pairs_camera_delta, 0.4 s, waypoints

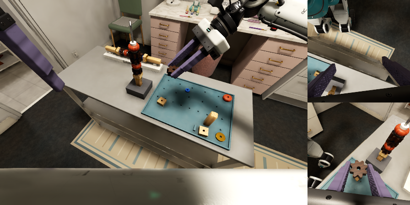R 73 -122 423, -66 50 56, -14 -81 57, 46. L -269 -32 233, 0 57 82, -99 8 -6, 128. Camera 1257, 0 -57 -82

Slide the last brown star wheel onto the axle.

R: position x=-72 y=-112 z=-67 rotation rx=+0.3 ry=+11.4 rz=+16.8 grip=-9 | L: position x=+0 y=+0 z=+0
